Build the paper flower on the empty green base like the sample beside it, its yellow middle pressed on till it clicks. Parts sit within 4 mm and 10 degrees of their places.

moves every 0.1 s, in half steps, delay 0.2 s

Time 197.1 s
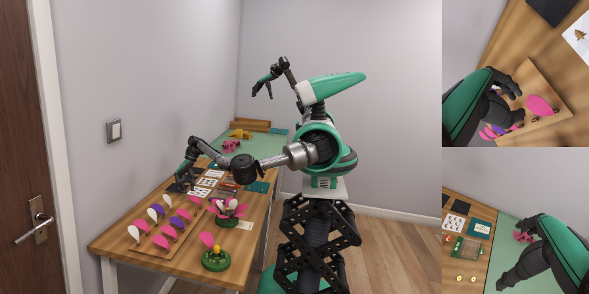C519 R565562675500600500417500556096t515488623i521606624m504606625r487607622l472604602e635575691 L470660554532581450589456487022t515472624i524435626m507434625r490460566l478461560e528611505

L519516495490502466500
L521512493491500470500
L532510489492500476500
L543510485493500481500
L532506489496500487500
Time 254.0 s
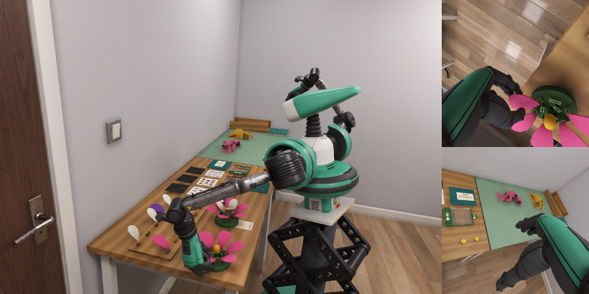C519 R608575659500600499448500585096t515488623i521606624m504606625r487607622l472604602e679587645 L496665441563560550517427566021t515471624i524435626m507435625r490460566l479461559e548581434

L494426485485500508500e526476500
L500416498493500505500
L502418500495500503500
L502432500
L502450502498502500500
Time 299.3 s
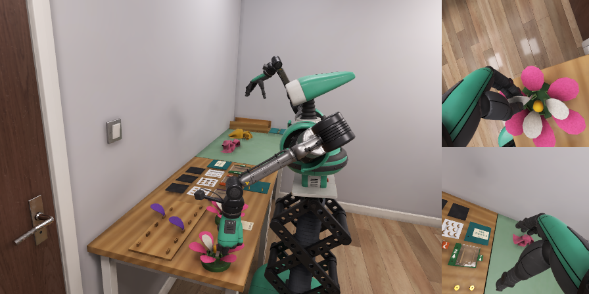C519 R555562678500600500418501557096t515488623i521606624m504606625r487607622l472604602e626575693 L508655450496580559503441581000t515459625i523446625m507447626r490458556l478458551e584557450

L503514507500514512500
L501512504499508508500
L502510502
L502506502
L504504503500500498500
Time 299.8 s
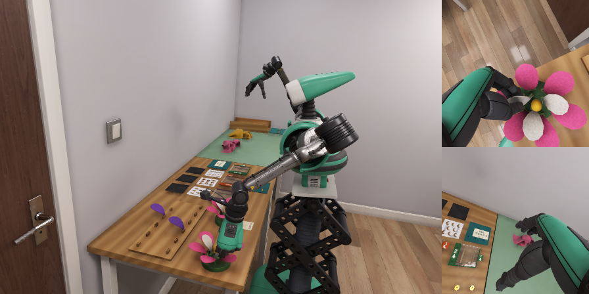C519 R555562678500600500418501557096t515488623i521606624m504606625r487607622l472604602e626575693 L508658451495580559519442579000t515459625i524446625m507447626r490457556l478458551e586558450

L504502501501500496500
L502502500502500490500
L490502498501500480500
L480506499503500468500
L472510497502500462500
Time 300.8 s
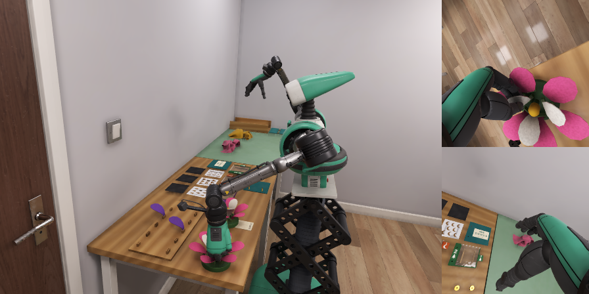C519 R555562677500600500418501557096t515488623i521606624m504606625r487607622l472604602e626575693 L504661451519576562501437578000t515459625i524446625m507447626r490457556l478458551e572569447

hold
Lt500492497i499503499m499504498
Lt500497499i500501500m500502500
Lt500501500i500499500m500499500
Lt500501500i500499500
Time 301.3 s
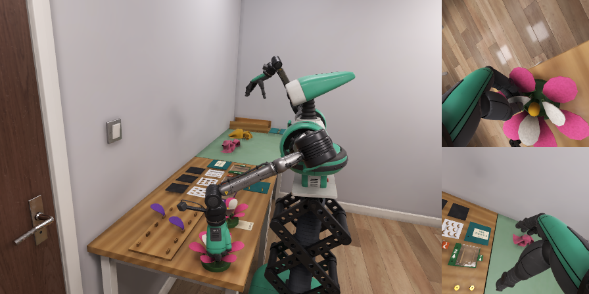C519 R555562678500600500418501557096t515488623i521606624m504606625r487607622l472604602e626575693 L504661451519576562501437578000t515459625i524446625m507447626r490457556l478458551e572569447

Lt500502500i500498500m500498500
Lt500502500i500497500m500497500
Lt500505500i500495500m500495500
Lt500507500i500494500m500493500r500500503l500500503
Lt500505500i500497500r500501504l501502505
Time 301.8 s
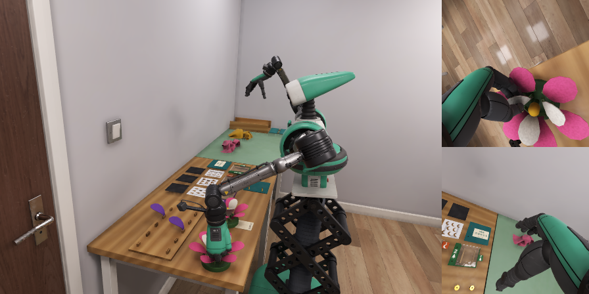C519 R555562678500600500418501557096t515488623i521606624m504606625r487607622l472604602e626575693 L504661451519576562501437578002t515462625i524443625m507445626r490457556l478458551e572569447

Lr500502507l501503505
Lm500499499r500501504l501502504
Lr500500503l500500503
Lm499499500r500500502l500500502
L501496494497492493500l500500502
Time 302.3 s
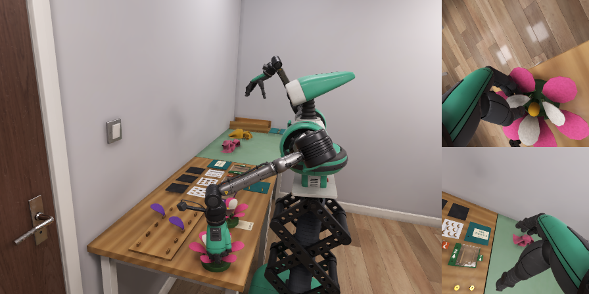C519 R555562678500600500418501557096t515488623i521606624m504606625r487607622l472604602e626575693 L504661451519577562501437578014t515468625i524439625m507439625r490459562l479461557e572569447

L502492486492484486500r500501502
L501490480489480480500
L500488478487478480500
L501482472485484483500r500501501
L502474464483492491500
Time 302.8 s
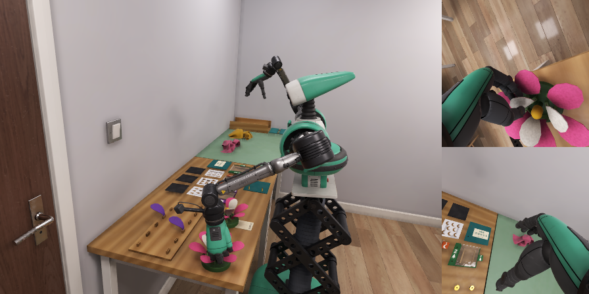C519 R555562678500600500418501557096t515488623i521606624m504606625r487607622l472604602e626575693 L505660449520578560489441580014t515468625i524439625m506438625r490459565l479461559e570570447

L503448472486498498500
L502422488490500500500
L500416498
L502432500496500499500
L500460500
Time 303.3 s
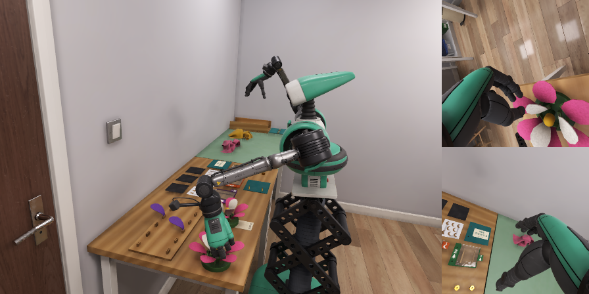C519 R555562677500600500418501557096t515488623i521606624m504606625r487607622l472604602e626575693 L505650442521583552478452585014t515468625i524439625m506438625r490460566l479461559e570568448

hold
L500498500
hold
hold
hold
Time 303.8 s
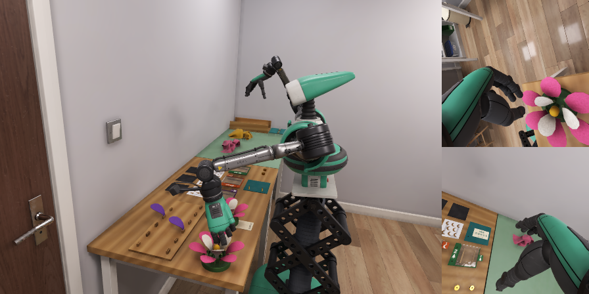C519 R555562678500600500418501557096t515488623i521606624m504606625r487607622l472604602e626575693 L505641442521584550478454586014t515468625i524439625m506438625r490460566l479461559e572564448

hold
hold
hold
hold
hold
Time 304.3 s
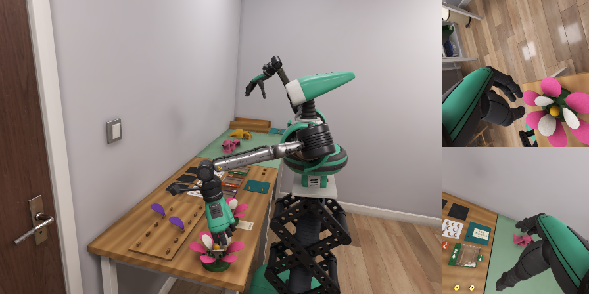C519 R555562678500600500418501557096t515488623i521606624m504606625r487607622l472604602e626575693 L505641442521584551478454586014t515468625i524439625m506438625r490460566l479461559e572564448

hold
hold
hold
hold
hold
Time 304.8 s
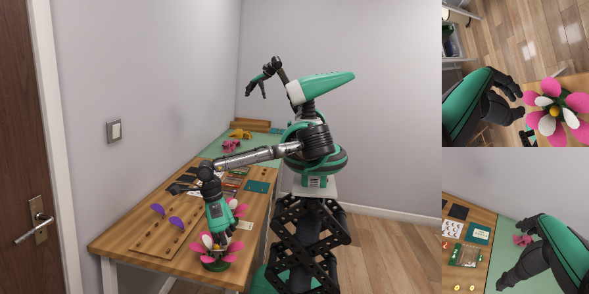C519 R555562678500600500418501557096t515488623i521606624m504606625r487607622l472604602e626575693 L505641442521584551478454586014t515468625i524439625m506438625r490460566l479461559e572564448

done
